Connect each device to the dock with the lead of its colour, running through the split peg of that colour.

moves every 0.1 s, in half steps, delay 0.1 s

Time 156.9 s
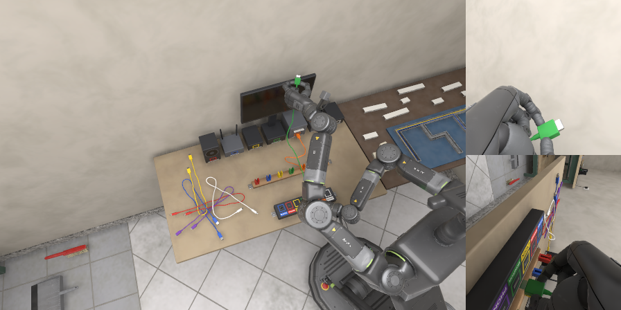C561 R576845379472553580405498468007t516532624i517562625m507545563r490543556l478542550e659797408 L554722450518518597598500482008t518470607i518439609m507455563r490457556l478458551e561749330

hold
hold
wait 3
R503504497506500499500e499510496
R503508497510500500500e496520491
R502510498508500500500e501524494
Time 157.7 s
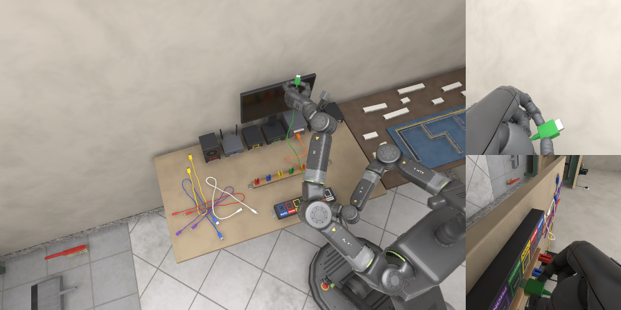C561 R576845379472551581405499468007t517532624i517562625m507545563r490543556l478542550e659798407 L554722450518518597598500482008t518470607i518439609m507455563r490457556l478458551e561749330

R502510498e505526497
R502508500e508526498
R504510499e508524498
Re506516499
hold
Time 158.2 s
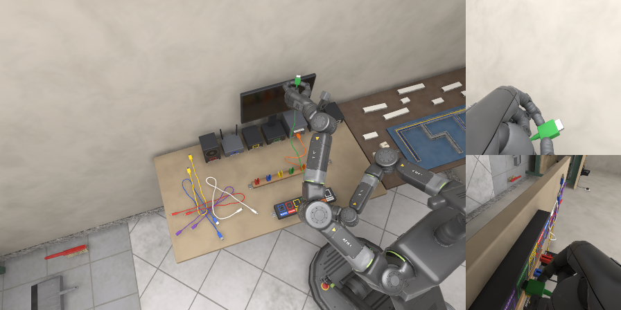C561 R576848378472548583405500468006t516532624i517562625m507545563r490543556l478542550e660804406 L554722450518518597598500482008t518470607i518439609m507455563r490457556l478458551e561749330

hold
hold
hold
hold
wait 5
R505506503497500503500
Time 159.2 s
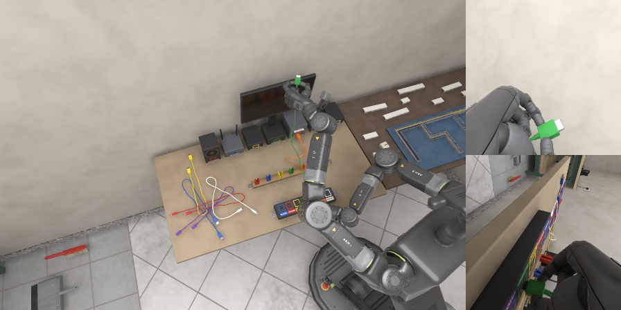C561 R576848378472548583405499468006t515532624i517562625m507545563r490543556l478542550e660805406 L554722450518518597598500482008t518470607i518439609m507455563r490457556l478458551e561749330

R505506503495500505500t507531486i505469485l500500501
R505508503t508537481i507463480
R505510503t508539480i507462479
R504512501
R504514501
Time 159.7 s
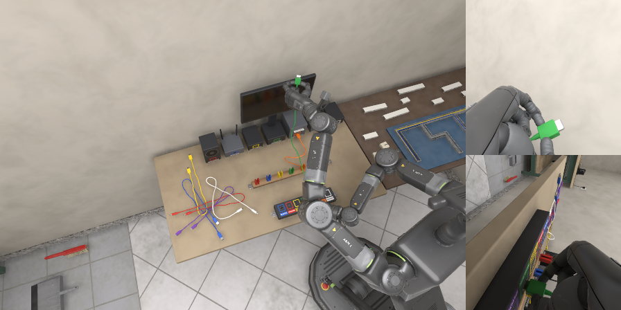C561 R576848379470549582405496468005t515533624i515562625m507545563r490543556l478542551e662806406 L554722450518518597598500482008t518470607i518439609m507455563r490457556l478458551e561749330

R504514501
R504516501
R505514503498500498500
hold
hold
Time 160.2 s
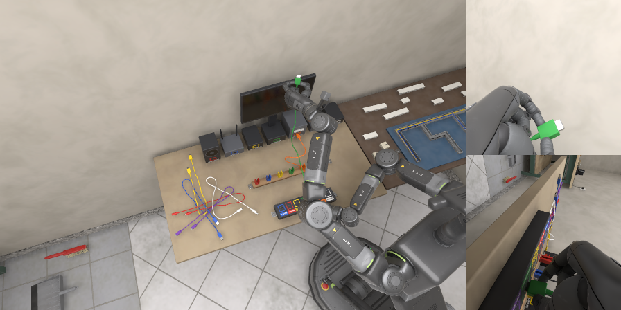C561 R576849378469549582406495467005t513534623i515563625m507545563r490543556l478542551e662807406 L554722450518518597598500482008t518470607i518439609m507455563r490457556l478458551e561749330

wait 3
Rt511537480
hold
hold
R504512501500500498500
R503510497500500502500
R503508495501500506500
R505508495t512536481i509461479
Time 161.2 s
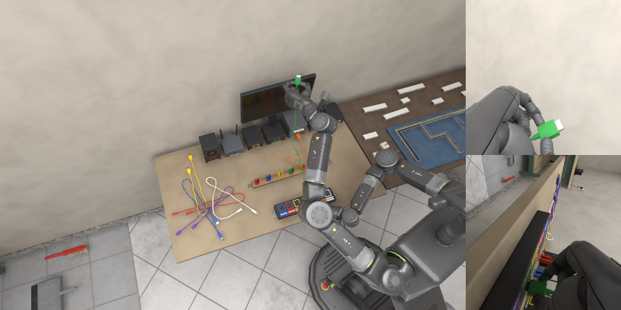C561 R576849378469548582406494467005t513534623i515563625m507545563r490543556l478542551e662807406 L554722450518518597598500482008t518470607i518439609m507455563r490457556l478458551e561749330

R503506497
R501506504
R498506511
R498506509
hold
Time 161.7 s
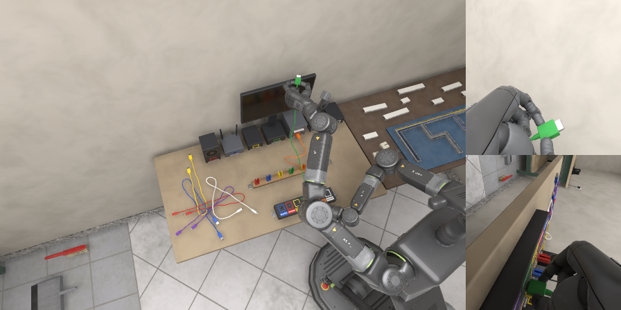C561 R576849379468547582406493467005t514534623i515563625m507545563r490543556l478542551e663808406 L554722450518518597598500482008t518470607i518439609m507455563r490457556l478458551e561749330

R503504495
R504506491
R504506491
R503504495
R499504504
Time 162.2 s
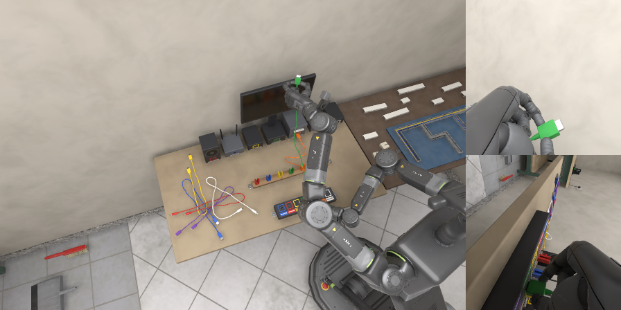C561 R577849378468547582406493468005t515534624i515563625m507545563r490543556l478542551e662808406 L554722451518518597598500482008t518470607i518439609m507455563r490457556l478458551e561749330

R498504509
R498506509
R499506504
R503504495
R504506489
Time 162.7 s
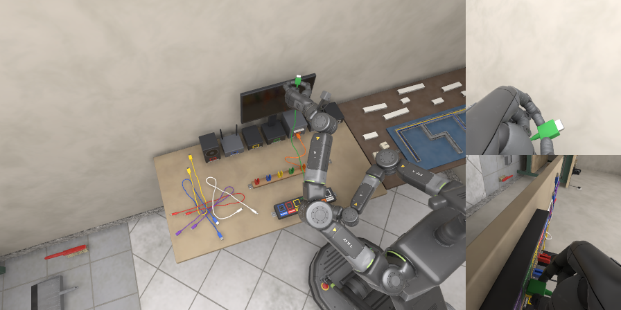C561 R576849379468547582406493467005t515534624i515563625m507545563r490543556l478542551e663808407 L554722450518518597598500482008t518470607i518439609m507455563r490457556l478458551e561749330

hold
hold
R498504502 L502496498
R498504509
R498506509
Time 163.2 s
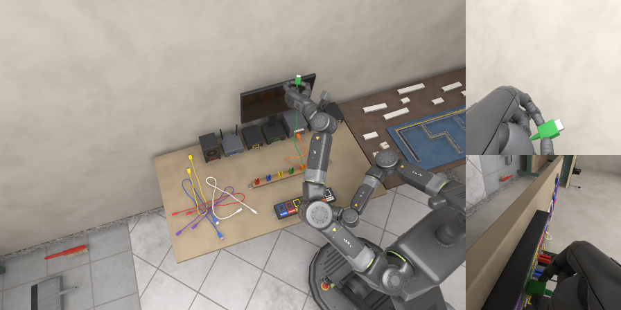C561 R576849379468547582406493467005t515534624i515563625m507545563r490543556l478542551e662808406 L554722450518518597598500482008t518470607i518439609m507455563r490457556l478458551e561749330

R499506504
R502504500
R501506496
hold
hold
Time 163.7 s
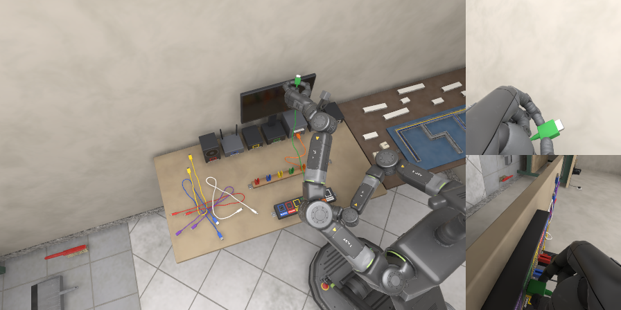C561 R576850379468547582406493467005t515534624i515562625m507545563r490543556l478542551e663808406 L554722451518518597598500482008t518470607i518439609m507455563r490457556l478458551e561749330

hold
hold
hold
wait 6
R502502500t506520493i504479492
R502500500t500501500i500499500
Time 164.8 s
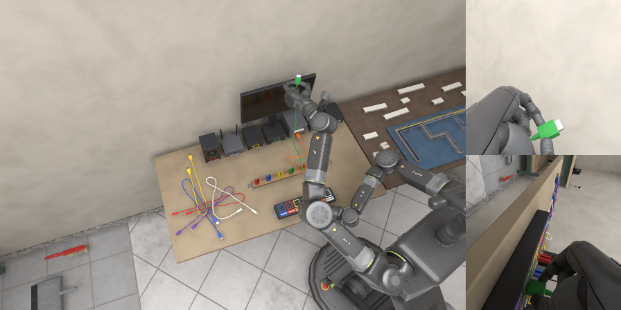C561 R576850379468547582406493467005t515534624i515563625m507545563r490543556l478542551e663808406 L554722450518518597598500482008t518470607i518439609m507455563r490457556l478458551e561749330

R500500500t500499500i500501500
R500498500t500499500i499502500
R502478500t501499500i500502500
R501454504496500501500t501499500i500502500
R496434519485500495500t500494500i500505500m500498503r500498503l501498502
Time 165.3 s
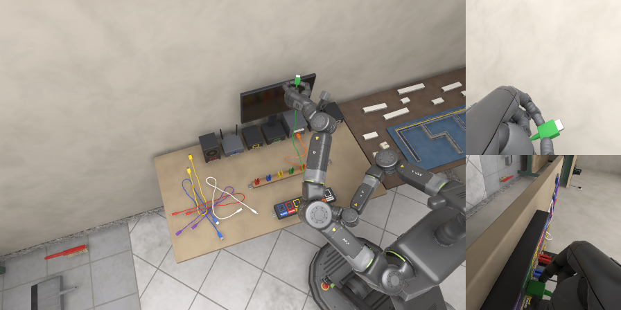C561 R576848378468548582406493467010t515530624i515565625m507545563r490543556l478542551e663808407 L554722450518518597598500482008t518470607i518439609m507455563r490457556l478458551e561749330

R490428537471500488500t500494500i500503500m500499506r500499503l500499503e520446535
R484434551461500482500m500500507r500498506l501498506e527442537
R482444557455500481500t500499500m500500506r500500504e530450532
R483450561453502482500m499499505r500499502l500500503
R483450563451502480500r500500502l500500502
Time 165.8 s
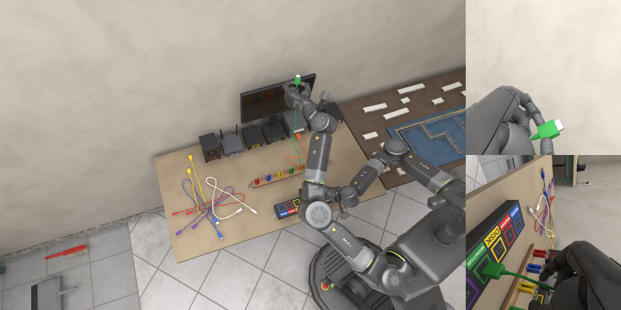C561 R573833388475571566405495469017t515525624i515569625m507544570r490541562l479539557e668795414 L554722450518518597598500482008t518470607i518439609m507455563r490457556l478458551e561749330

R481452564451502480500m500500502
R481452562451502480500m500500502r500500502
R482456557453500482500r500500502l501500501
R483458553455500483500
R487466544464500487500
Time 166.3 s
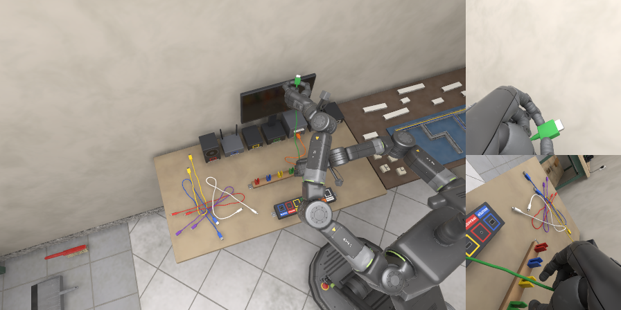C561 R568822404491596528404499472016t515525624i515569625m506543574r490541564l479539559e670787417 L554722450518518597598500482008t518470607i518439609m507455563r490457556l478458551e561749330

R491474533473500490500r500499501
R497486515l500500501
R501494504496500499500
hold
hold
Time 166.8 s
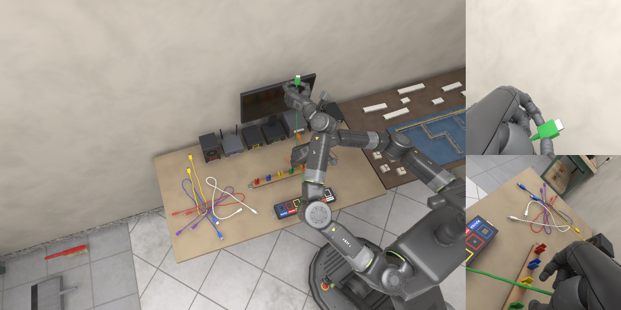C561 R566816410499600508404501472016t515525624i515569625m506543574r490540566l479539560e665785414 L554722450518518597598500482008t518470607i518439609m507455563r490457556l478458551e561749330

Rl499499500
hold
hold
hold
hold
hold
hold
hold
Rl500501500
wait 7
Rl501500500
hold
hold
Rl500499501
hold
hold
Rl499500500
hold
hold
Lt501487492
hold
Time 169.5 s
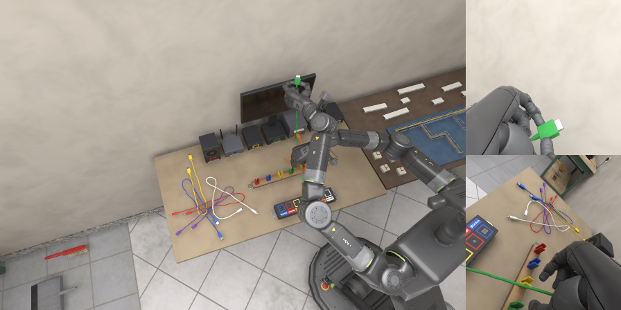C561 R566817410498600508404501472016t515525624i515569625m506543574r490540566l479539560e665785414 L554722450518518597598500482008t518470607i518439609m507455563r490457556l478458551e561749330

hold
hold
hold
R505494495511500504500
R506488490524500507500
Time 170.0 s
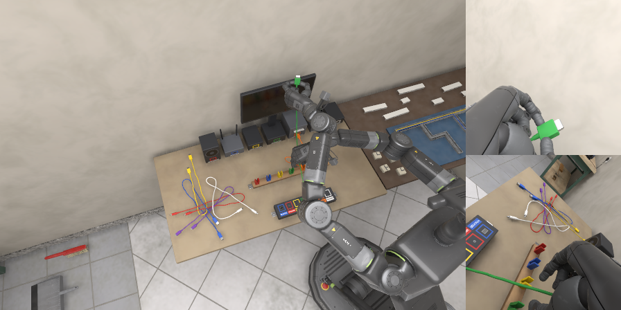C561 R566817410498600509404501472016t515525624i515569625m506543574r490540566l479539560e665785414 L554722450518518597598500482008t518470607i518439609m507455563r490457556l478458551e561749330

R507482486538500512500
R508480482544498515500
R510482479549498516500e517474511
R508482480551500516500
R508482482553500517500
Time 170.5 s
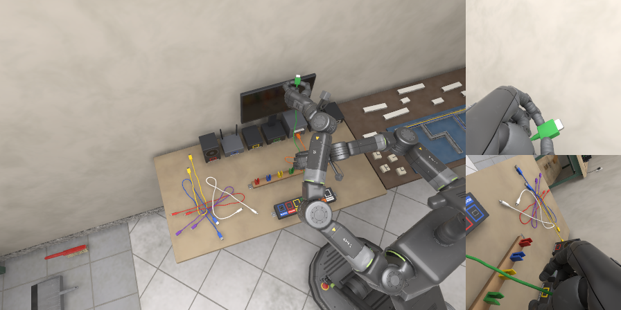C561 R567812408487588545404500472016t515525624i515569625m506543574r490540566l478539560e669780417 L554722450518518597598500482008t519470607i518439609m507455563r490457556l478458551e561749330

R508484480553498517500
R508484482551498516500
R508484482551498516500
R509484484553498517500
R507484484553498517500
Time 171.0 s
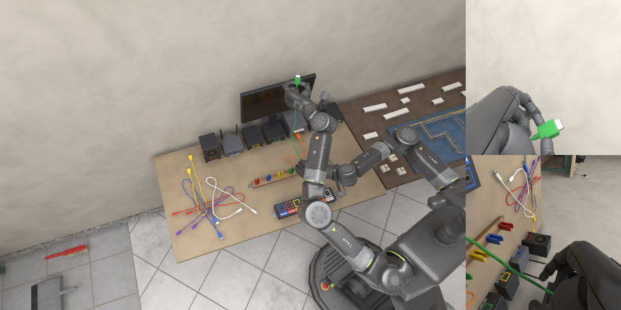C561 R568807404475555580404500470016t515525624i515569625m506543574r490540566l478539560e669776416 L554722450518518597598500482008t519470607i518439609m507455563r490457556l478458551e561749330

R507484486551500517500e483494489
R507486486549500516500e481492486
R506488490539500512500
R504490491529498510500
R503494497515500505500
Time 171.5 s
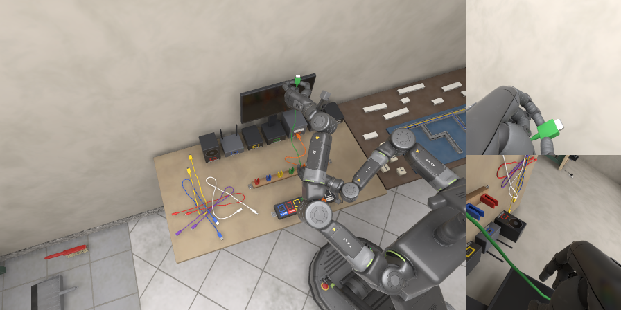C561 R569802402470514594405500470016t515525624i515569625m506543574r490540566l478539560e664775413 L554722450518518597598500482008t519470607i518439609m507455563r490457556l478458551e561749330

hold
R502498500
hold
hold
hold
R497506505493498495500
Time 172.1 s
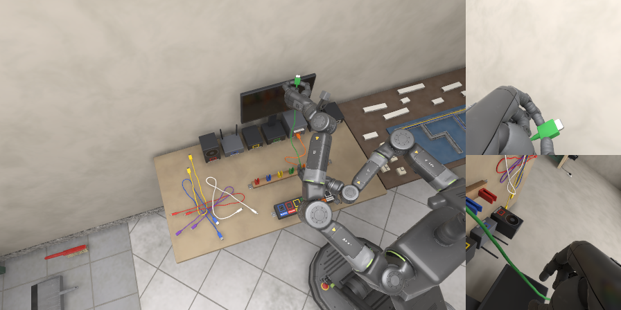C561 R569802401470510595405500470016t515525624i515569625m506543574r490540566l478539560e663776413 L554722450518518597598500482008t519470607i518439609m507455563r490457556l478458551e561749330

R492516508486498491500
R490518508484498491500
R489516506484496491500
hold
R500500502
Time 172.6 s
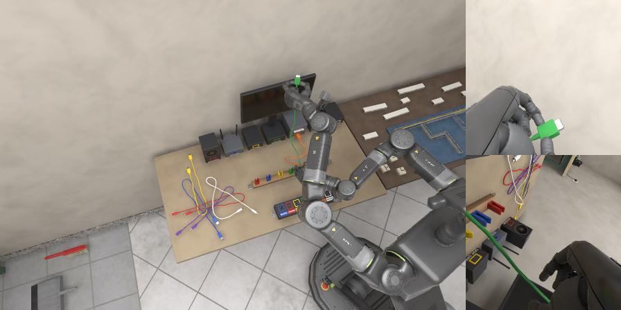C561 R566807403469523592406503467016t515525624i515569625m506543574r490540566l478539560e664777413 L554722450518518597598500482008t519470607i518439609m507455563r490457556l478458551e561749330

hold
hold
R506496499t500505500i500495500
R505496497
Ri500495500
R503498497t500504500i500495500
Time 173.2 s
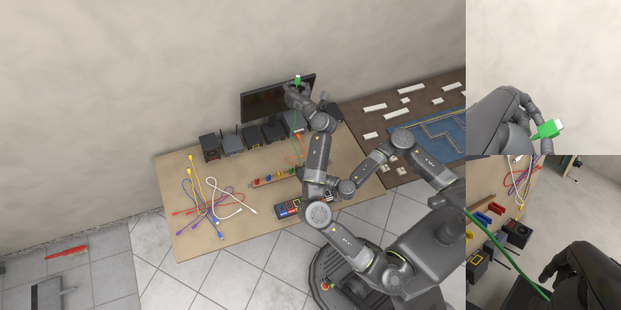C561 R566807403469523592406503467010t515529624i515565626m506543574r490540566l478539560e665777413 L554722450518518597598500482008t519470607i518439609m507455563r490457556l478458551e561749330

Ri500495500
Rt500504500i500494500
Rt500504500i500494500
Rt500504500i501494500
Rt500504500i501494500 Lt500487493
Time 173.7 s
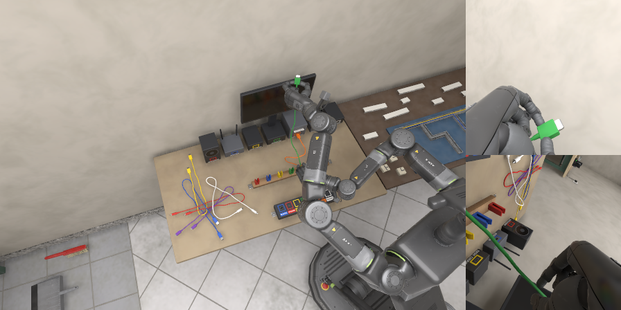C561 R566807403469523592406503467001t515534624i516557626m506543574r490540566l478539560e665777413 L554722450518518597598500482008t519470607i518439609m507455563r490457556l478458551e561749330

Rt500504500i501494499
Rt500504500i501494499
Rt500505500i501494499
Rt500506500
Rt500507499i501494498
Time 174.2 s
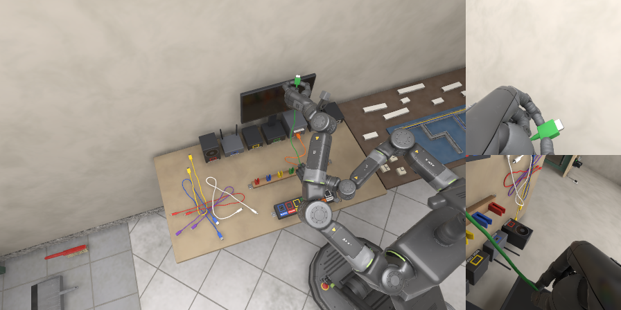C561 R566807403469523592406503467000t515538625i517553626m506543574r490540566l478539560e665777413 L554722450518518597598500482008t518470607i518439609m507455563r490457556l478458551e561749330

Rt500506498
Rt501512495i502486495m500500498r500501498l501501498
R503506503491500498500t501518493i503480492m500500497r500500497 L504508501
R502522508480502494500t501520493i503480492m500500497r500500497l501500497 L503524503498498500500
R500540516467502491500t501519493m500500497r500500497l500500497e510516508 L501542506494496501500
R498556521458502487500m500500497r500500497e515520511 L500556508492496502500
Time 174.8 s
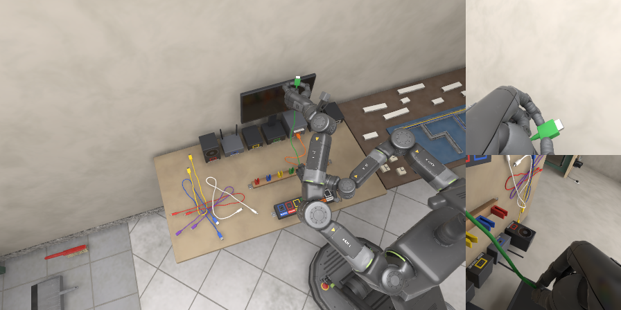C561 R566809404470530590405503467000t516540625i517552626m506543572r490540564l479540558e665778414 L554725451517519597598500483008t518470607i518439609m507455563r490457556l478458551e560750330

R497564525449502484500i502481492m500500497r500500497l500500498e519526512 L500566510492494502500
R497568525448502485500m500500497r500500497l501501498e517530511 L500568510492494502500
R497568525448502485500m500500497l501501498 L502568510492496502500
R498572527447502483500m500500497r500501497l500501498 L500570510490496502500
R497564525450502486500i502481492m500500497l500500498 L500564510492494502500e500522510
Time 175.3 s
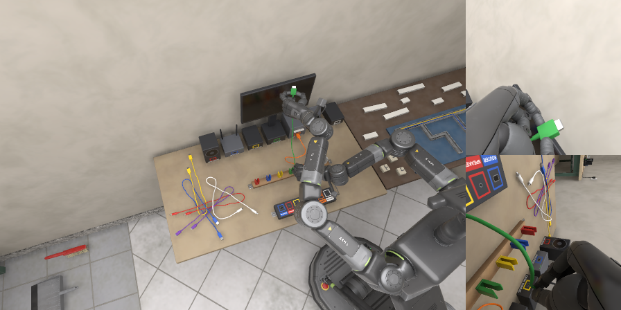C561 R565829409479570568405502469000t517541625i518551626m506543567r491540559l479540554e669785417 L553743453512526596599500487008t518470607i518439609m507455563r490457556l478458551e559756331

R497564523452502488500l500500498 L500564510492494502500e504520509
R500560516465500491500m500501498r499501499l500501498 L501558506494496501500e499520506
R502558508483500496500t501519493i503481492 L502558502
R502554500m500501499r499501499 L502554498498500500500
R502546498r500501499 L502552498496500499500
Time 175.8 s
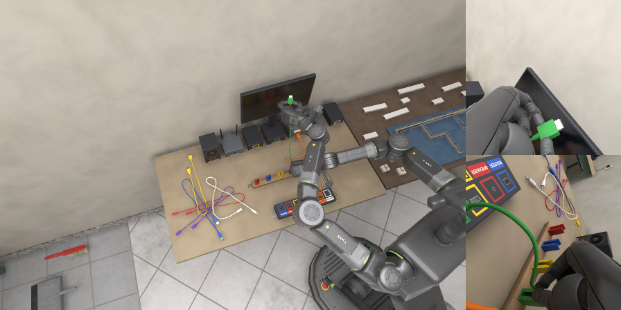C561 R565847414487591540405500470000t515541625i517551625m506544563r490541557l478541551e670793416 L552760456508532594600501491008t518470607i518439609m507455563r490457556l478458551e558762333

R502532498500500500500r500502499 L501566504488496501500e505520511
R504514499 L498584511474492502500e518514527
L497596513462490502500e529514539
L490608512455488502500e536520543
L478606503457488501500e536520541
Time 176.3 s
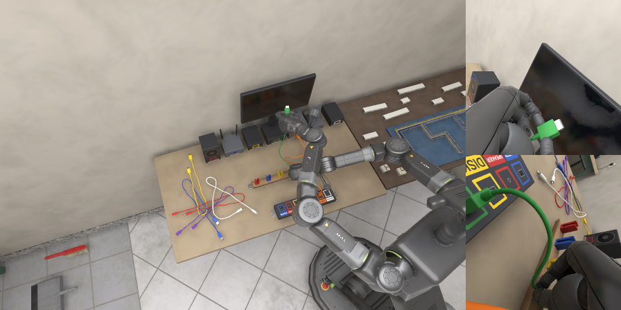C561 R565854413487591540405500470000t515541625i517551625m506545563r490543556l478542551e670798415 L551781457504548588600500495008t518470607i518439609m507455563r490457556l478458551e560768337

L461600490462488502500e527522531
L455580481468490503500
L463562481476492501500
L477534489486494501500
hold
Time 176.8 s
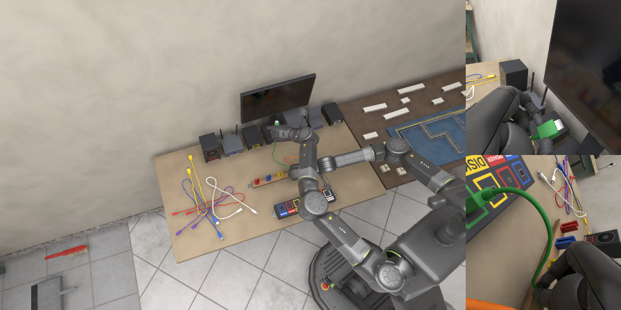C561 R565854414487591540405500470000t515541625i517551625m506545563r490543556l478542551e670797415 L541807455496573568600502504008t518470607i518439609m507455563r490457556l478458551e566773344

L502500498498500500500
L503496497
hold
hold
Rt501512495i502489495m500500502r500499502l500499501
Rt501498498i500503499m500499507r500499504l501499503
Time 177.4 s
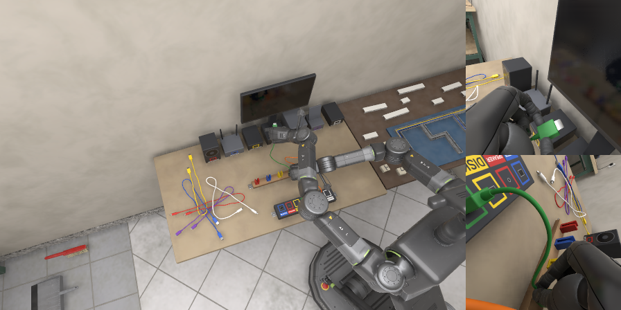C561 R565854414487591540405500470000t515541625i517551625m506545563r490543556l478542551e670797415 L540809454495575566600502505008t518470607i518439609m507455563r490457556l478458551e566774344

Rt500489500i498515501m500499508r500496507l501498507
Rt500487500i498515500r500498508l500499505
Rt500489500i499512500l500499503
Rt500495500i500504500m500500502l500500502
Rt500499500m500500502
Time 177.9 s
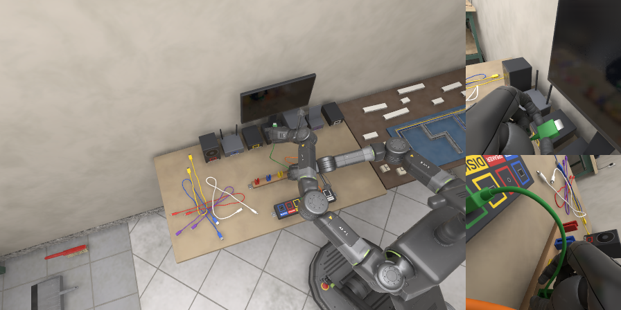C561 R565854414487591540405500470010t515529624i515565625m506544571r490540565l478540557e670797415 L540809454495575566600502505008t518470607i518439609m507455563r490457556l478458551e566774344

Rm500500502r500500501l500500502
Ri500499500m500500502
R502494498
R502470498
R504442499
R519416504e516452519
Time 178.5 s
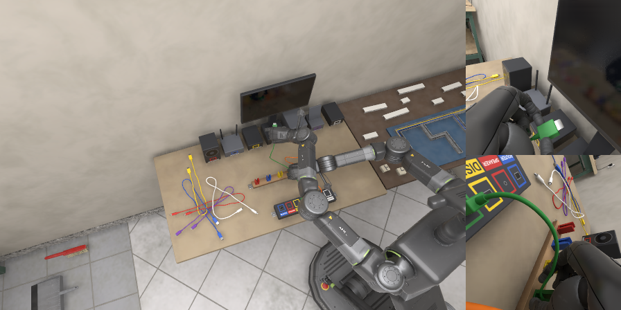C561 R565850413487591540405500470012t515528624i516566626m506543574r490540566l478539559e670796415 L540809454495575566600502505008t518470607i518439609m507455563r490457556l478458551e566774344

R542406505e535444529
R576420510
R603442512
R614456516
R616456515
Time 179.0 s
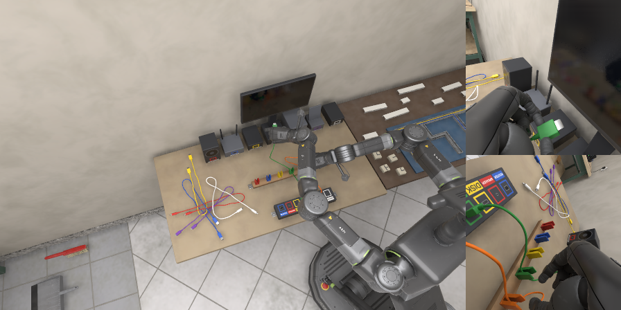C561 R582831416487591540405499470012t515528624i516566626m506543574r490540566l478539559e684785424 L540809454495575566600502505008t518470607i518439609m507455563r490457556l478458551e566774344

R618456515e609474523
R616458515e612472514
R614458516
R616456515
R616456513
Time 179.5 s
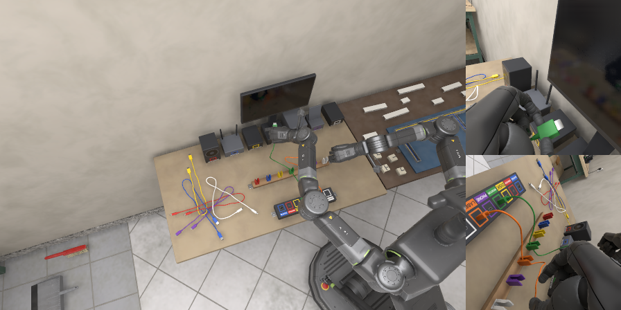C561 R613820420486590540405499470012t515528624i516566626m506543574r490540566l478539559e714779429 L540808454495575566600502505008t518470607i518439609m507455563r490457556l478458551e566774344

R616456513
R612458514
R605460514
R586466510
R563474507
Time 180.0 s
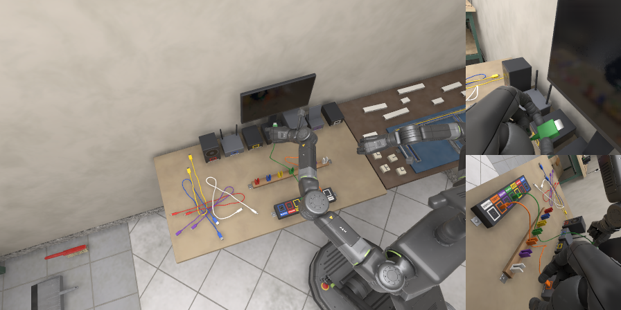C561 R642809424486591540405499470012t515528624i516566626m506543574r490540566l478539559e744777422 L540808455495575566600502505008t518470607i518439609m507455563r490457556l478458551e566774345

R533486503
hold
hold
hold
hold
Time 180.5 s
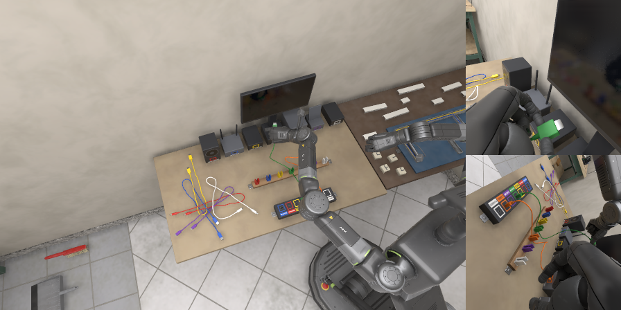C561 R648807425487591540405500470012t515528624i516566626m506543574r490540566l478539559e752777418 L540809455495575566600502505008t518470607i518439609m507455563r490457556l478458551e566774345

hold
hold
R497498497
Re498492500
R499498496
hold
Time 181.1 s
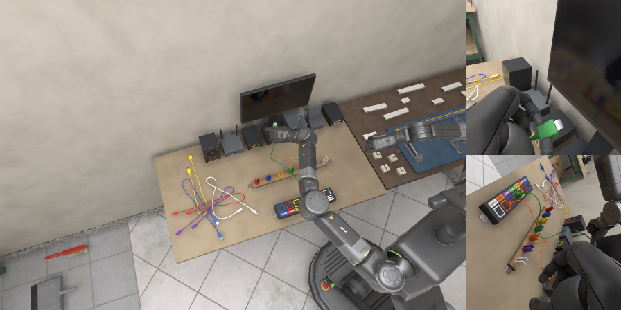C561 R648807425487591540405500470012t515528624i516566626m506543574r490540566l478539559e752776418 L540809455495575566600502505008t518470607i518439609m507455563r490457556l478458551e566774345

hold
L499498496
L496498493500498500500 B500500498
L492498490 B500500497
L489498486500498500500 B501500495
L486496483500498500500 B501500493
